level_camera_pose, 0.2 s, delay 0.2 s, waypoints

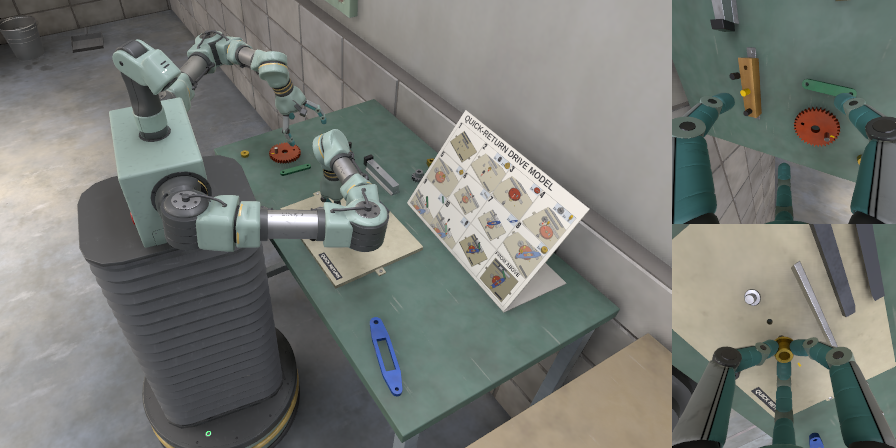R 4 1004 1070, 10 99 5, 85 -6 -53, 16, tips 0 -16 146, 14 8 146, -13 8 146. L -115 921 1386, 28 94 17, -43 29 -86, 122, tips 0 69 146, 60 -34 147, -60 -34 147. Base. Camera 1057, -1 70 72, 100 1 0
R501751517510599505585494447016t500500500i500500500m500500500 L471730597528594517457529414122t500500500i500500500m500500500 B500500500

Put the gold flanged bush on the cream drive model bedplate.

R501753517510599504584494446001t500509496i492493496m509494496 L471730597528595517457528414123
